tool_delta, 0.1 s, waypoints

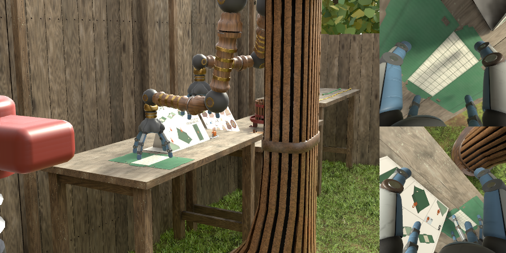R 50 412 2724, 0 100 0, -52 -1 -85, 195, tips 0 -110 179, 109 0 179, 0 109 179, -109 0 179. L -198 574 2512, 0 100 0, 52 0 85, 195, tips 0 110 179, 110 0 179, 0 -110 179, -110 0 179. Base. Camera 615, 0 17 98, 100 1 0

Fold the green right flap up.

R500500500i500500500m500500500r500500500 L500500503 B500499500
